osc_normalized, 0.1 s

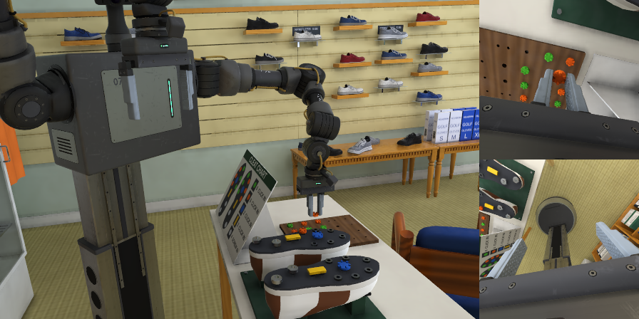R 366 -125 1355, 0 0 -100, 0 -100 0, 110. L 365 435 938, 0 0 -100, -62 -79 0, 21. Base. Camera 908 -529 1442, -64 72 -28, 76 65 -5

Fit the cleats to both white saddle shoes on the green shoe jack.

[0.000, 0.000, 0.000, 0.000, 0.000, 0.000, -1.00, 0.052, -0.093, 0.072, 0.000, 0.000, 0.000, 1.00, 0.000, 0.000, 0.000]
